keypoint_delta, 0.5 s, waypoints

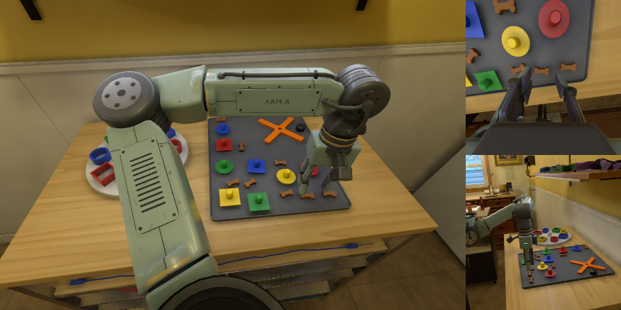R 199 414 308, -1 100 0, 100 1 -7, 44. Base. Head -7 45. Camera 1348, 0 71 70, 100 0 0

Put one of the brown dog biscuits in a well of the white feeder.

R497534500501501502501500501
